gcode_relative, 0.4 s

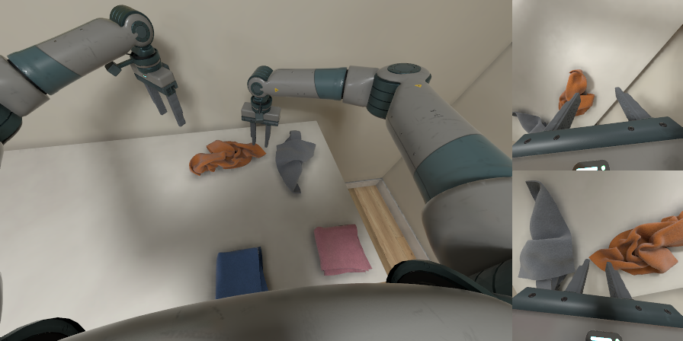R 671 -105 892, 0 0 -100, 37 93 0, 40. L 698 195 1038, 0 0 -100, 71 71 0, 85. Base. Head -8 55. Camera 129 -10 1489, 56 -8 -82, -14 -99 0

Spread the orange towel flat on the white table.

T1 G91 G1 X-0.1 Y1.5 Z-38.4 A0.0 B0.1 C2.6 S39.6
